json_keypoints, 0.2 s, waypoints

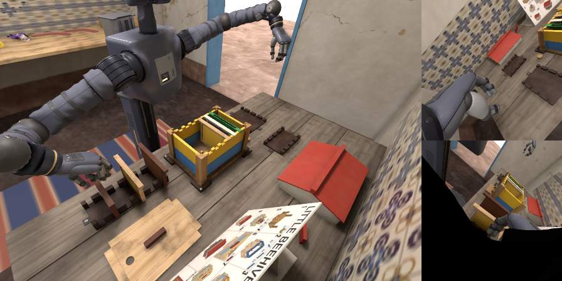R 224 -519 154, 0 0 -100, 32 95 0, 28, tips 15 25 124, 24 68 125, 6 68 125, -10 41 66, -22 39 60. L 521 380 298, 0 0 -100, -82 57 0, 21, tips 15 -29 124, 23 -65 125, 7 -65 125, -10 -40 66, -21 -39 59. Base. Camera 667 -678 635, -31 67 -67, 89 45 4
{"right": {"points": [224.2, -518.9, 274.4, 216.4, -542.0, 154.5, 231.5, -496.4, 154.3], "thumb": [15.3, 25.1, 124.4], "index": [23.7, 67.9, 125.2], "middle": [6.3, 68.4, 125.1], "ring": [-9.7, 40.5, 66.0], "little": [-21.6, 38.9, 59.5]}, "left": {"points": [520.0, 379.7, 417.9, 503.6, 391.5, 297.8, 537.4, 367.7, 298.0], "thumb": [14.9, -28.7, 124.1], "index": [23.3, -65.1, 125.0], "middle": [6.8, -65.0, 124.9], "ring": [-9.6, -40.3, 66.0], "little": [-21.0, -39.3, 59.4]}, "base": [0.0, 0.0, 0.000]}

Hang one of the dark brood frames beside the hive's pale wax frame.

{"right": {"points": [224.2, -519.0, 252.0, 216.2, -541.9, 132.1, 231.7, -496.5, 132.0], "thumb": [14.6, 26.0, 124.4], "index": [23.7, 67.1, 125.2], "ring": [-9.7, 40.5, 65.4], "little": [-21.2, 39.2, 58.9]}, "left": {"points": [520.1, 380.0, 417.7, 503.7, 391.7, 297.6, 537.5, 368.0, 297.8], "thumb": [15.0, -28.9, 124.1], "middle": [6.7, -64.7, 124.8], "ring": [-9.6, -40.3, 66.1], "little": [-20.8, -39.3, 59.5]}, "base": [-0.1, 0.0, 0.001]}
